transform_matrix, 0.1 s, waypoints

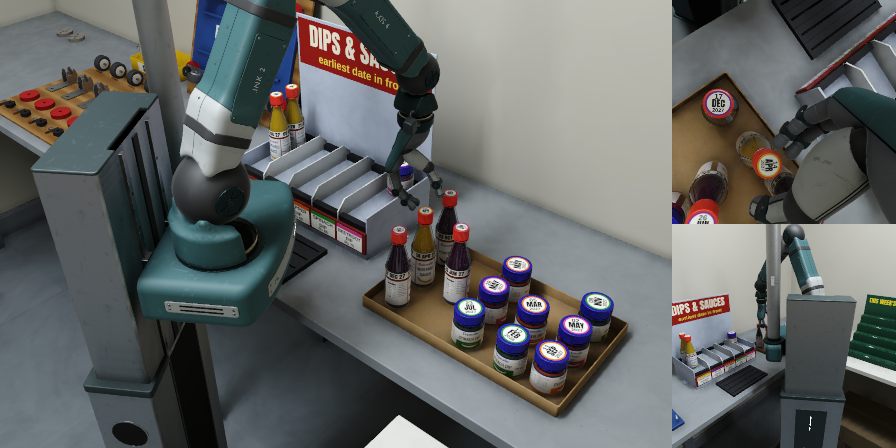R 367 272 211, 55 -24 -80, -73 32 -60, 48, tips 15 15 124, 24 78 126, 6 79 125. Base. Camera 390 -868 963, -14 80 -58, 99 15 -3
matrix: -0.400 -0.733 0.550 0.367 -0.917 0.318 -0.242 0.272 0.002 -0.601 -0.799 0.211; gripper: 0.048; thumb: 0.015 0.015 0.124; index: 0.024 0.078 0.126; middle: 0.006 0.079 0.125
base: 0.000 0.000 0.000

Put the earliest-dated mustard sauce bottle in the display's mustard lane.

matrix: -0.405 -0.728 0.553 0.367 -0.914 0.321 -0.247 0.272 0.002 -0.605 -0.796 0.191; gripper: 0.050; thumb: 0.015 0.014 0.124; index: 0.024 0.079 0.126; middle: 0.006 0.080 0.125
